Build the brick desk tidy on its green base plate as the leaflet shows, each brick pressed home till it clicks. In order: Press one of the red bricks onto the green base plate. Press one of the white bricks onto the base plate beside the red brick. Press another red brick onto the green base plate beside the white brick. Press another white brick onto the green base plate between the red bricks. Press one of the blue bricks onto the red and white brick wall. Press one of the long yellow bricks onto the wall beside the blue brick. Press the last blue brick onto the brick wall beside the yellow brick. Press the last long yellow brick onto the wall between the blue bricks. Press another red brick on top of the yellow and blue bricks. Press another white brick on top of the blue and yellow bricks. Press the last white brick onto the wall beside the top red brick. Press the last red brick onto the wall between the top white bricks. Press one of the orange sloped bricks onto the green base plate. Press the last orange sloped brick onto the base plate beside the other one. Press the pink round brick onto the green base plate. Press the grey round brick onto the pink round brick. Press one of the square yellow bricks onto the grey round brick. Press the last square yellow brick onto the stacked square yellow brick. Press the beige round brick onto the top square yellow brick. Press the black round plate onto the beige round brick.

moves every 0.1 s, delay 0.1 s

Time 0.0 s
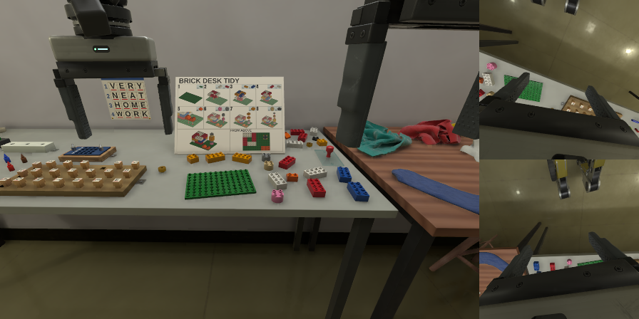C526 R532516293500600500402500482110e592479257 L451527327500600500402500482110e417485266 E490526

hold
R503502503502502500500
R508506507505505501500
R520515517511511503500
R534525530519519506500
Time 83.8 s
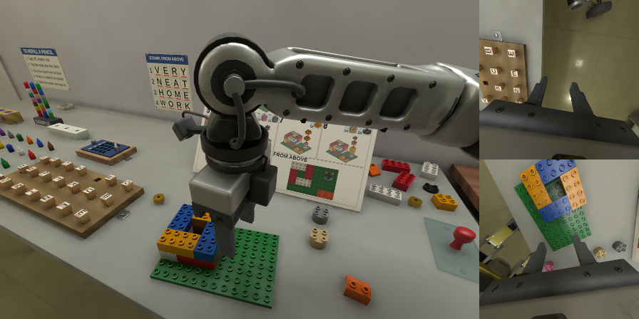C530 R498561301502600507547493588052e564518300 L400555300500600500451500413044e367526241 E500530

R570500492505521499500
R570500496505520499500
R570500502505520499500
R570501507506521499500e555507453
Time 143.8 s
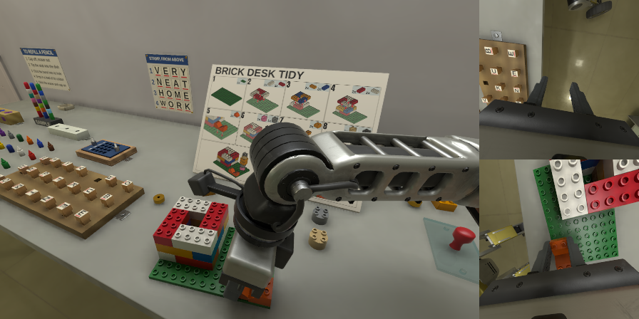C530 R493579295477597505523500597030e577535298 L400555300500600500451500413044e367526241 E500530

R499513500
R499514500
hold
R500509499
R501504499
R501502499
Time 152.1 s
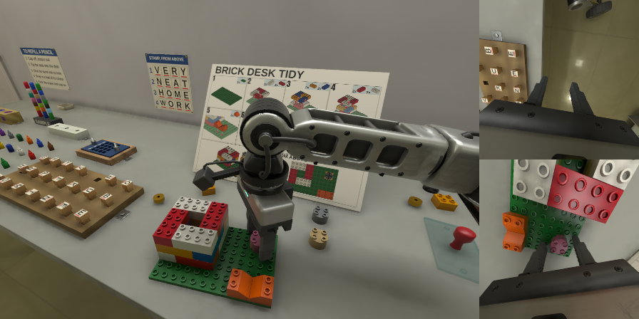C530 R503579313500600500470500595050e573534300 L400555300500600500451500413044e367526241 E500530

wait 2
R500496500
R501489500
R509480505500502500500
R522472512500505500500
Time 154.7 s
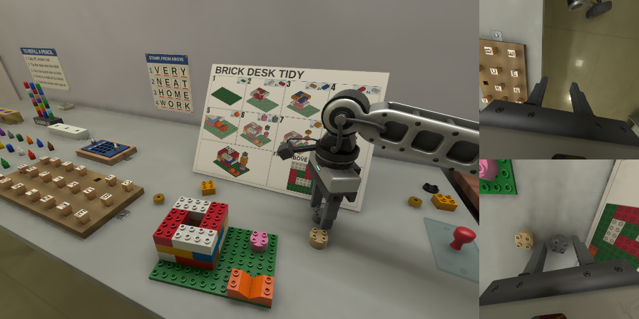C530 R536581331500600500497500600050e594535289 L400555300500600500451500413044e367526241 E500530

hold
hold
R500500500500500500460
R500500500500500500460
R500500500500500500460
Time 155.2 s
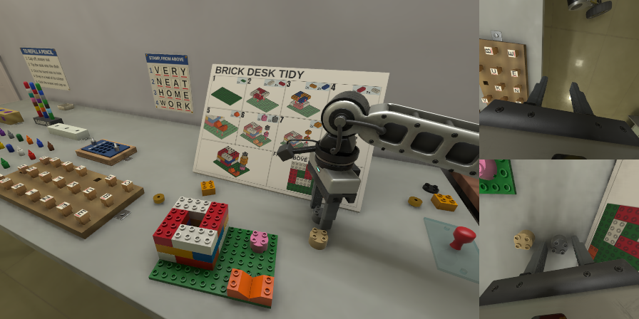C530 R536581331500600500497500600033e594535289 L400555300500600500451500413044e367526241 E500530

R500500500500500500490
R500500500500500500490
R500500500500500500490
R499495499
R499488499
R491476495500498500500
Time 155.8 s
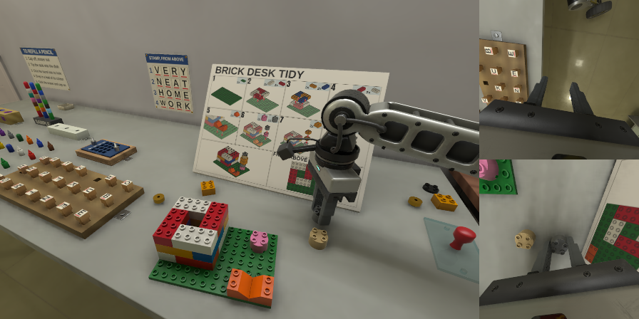C530 R536580331500600500497500600030e594535289 L400555300500600500451500413044e367526241 E500530

R478465489500495500500
R465466482500492500500
R455479476500489500500e474479513
R451493473499488500500e473480512
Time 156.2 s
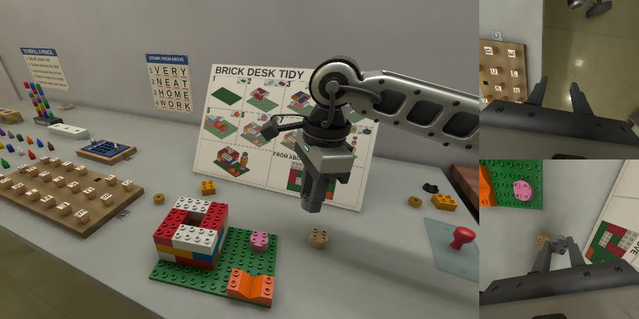C530 R525567325500600500488500599030e589529292 L400555300500600500451500413044e367526241 E500530

R450499473500488500500
R458504477500490501500
R470510484500493501500
R484513492499496501500
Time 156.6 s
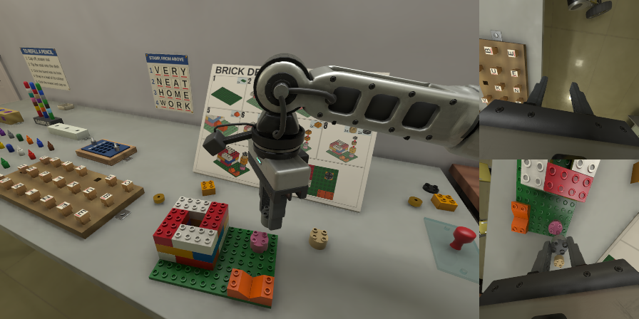C530 R506567314500600500472500596030e576523298 L400555300500600500451500413044e367526241 E500530

R494512497
R499508499
R500504500
hold
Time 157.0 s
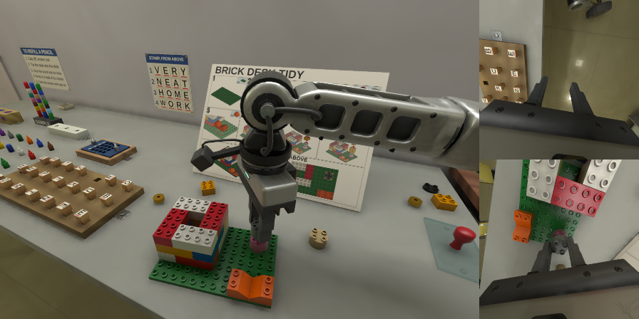C530 R503571313500600500470500595030e573526299 L400555300500600500451500413044e367526241 E500530

hold
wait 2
R500502500
R500505500
R500506500
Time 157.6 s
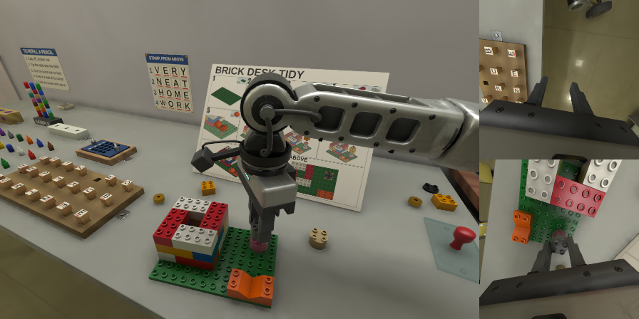C530 R503572313500600500470500595030e573526299 L400555300500600500451500413044e367526241 E500530

R500505500
R500507500
R500510500
R500513500
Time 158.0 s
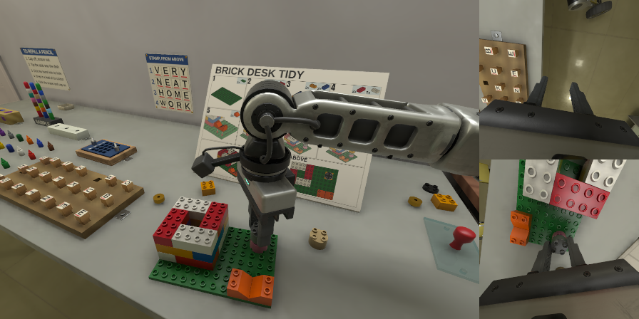C530 R503574313500600500470500595030e573527299 L400555300500600500451500413044e367526241 E500530

R500514500
R500515500
R500514500
R500509500
R500504500
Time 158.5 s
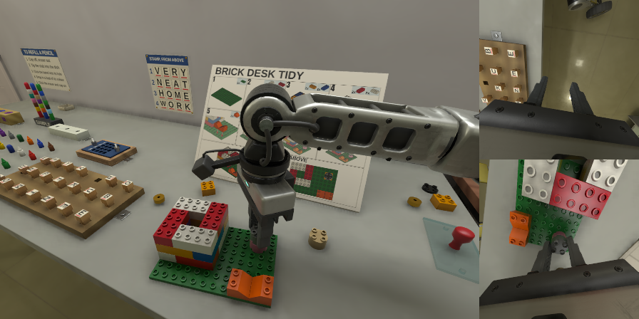C530 R503575314500600500470500595030e573528300 L400555300500600500451500413044e367526241 E500530

R500502500
R500500500
hold
hold
R500500500500500500520
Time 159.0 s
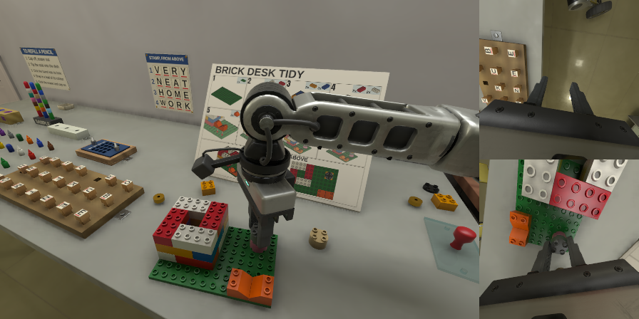C530 R503574313500600500470500595030e573528299 L400555300500600500451500413044e367526241 E500530

hold
hold
hold
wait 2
R500497501500501500500
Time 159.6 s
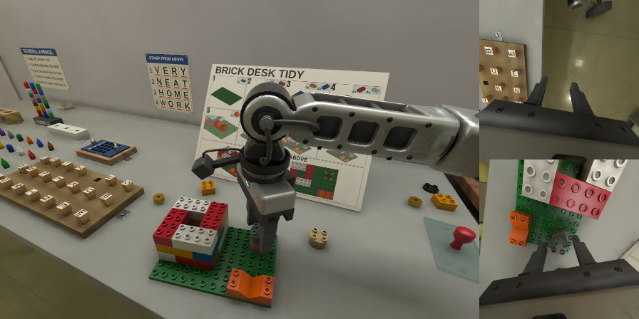C530 R503575313500600500470500595050e573528299 L400555300500600500451500413044e367526241 E500530

R500490501
R496476506501507500500
R489460516503518501500
R482456526504530502500
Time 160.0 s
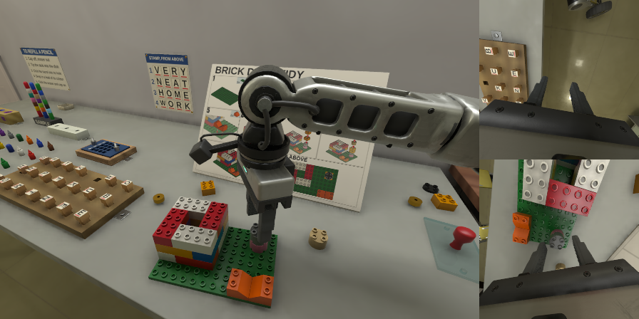C530 R502567315499600501478499597050e572525299 L400555300500600500451500413044e367526241 E500530

R477464533505538503500
R475478536505543504500
R475491538505544505500
R474500538506544506500
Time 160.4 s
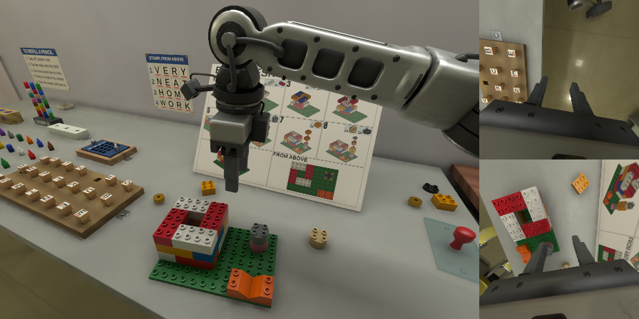C530 R492554329497600508534493594050e561516300 L400555300500600500451500413044e367526241 E500530

R474504538506543507500
R474512538506543508500
R475524538505542509500
R479535532504536509500
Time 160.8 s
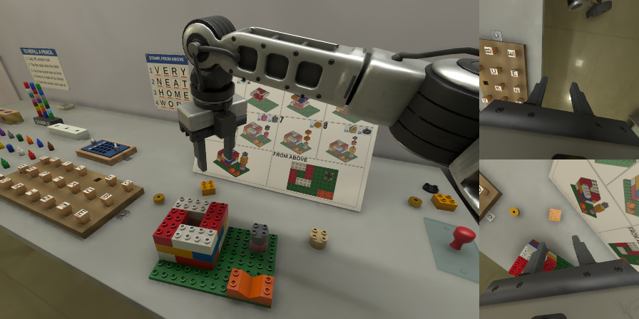C530 R481557345496598518584494554050e547515300 L400555300500600500451500413044e367526241 E500530

R485542523504525507500
R492537513503514504500
R497525505
R499512501
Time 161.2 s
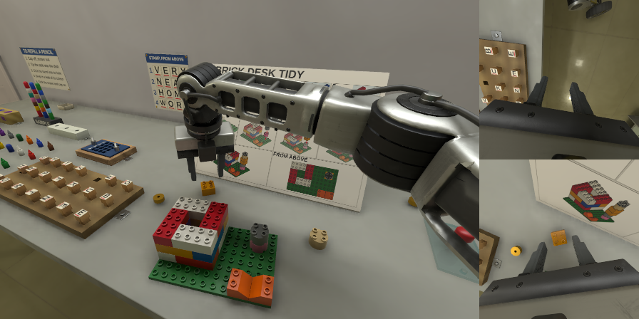C530 R475572353494597523597500524050e539523301 L400555300500600500451500413044e367526241 E500530

hold
R500501500500500500500
hold
hold
R499501502
